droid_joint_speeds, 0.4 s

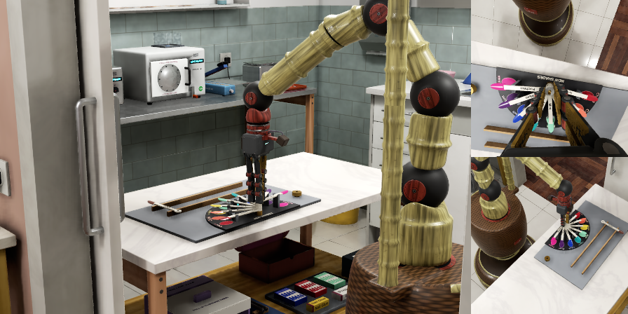R joints -21 -5 28 106 0 51 3, 458 165 73, 0 0 -100, -31 95 0, 19. Torso joints 32. Camera -992 1401 648, 76 -61 -24, -63 -78 -1

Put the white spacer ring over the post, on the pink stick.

[0.01, 0.00, 0.00, 0.00, 0.02, 0.00, -0.02, 0.74, 0.000]
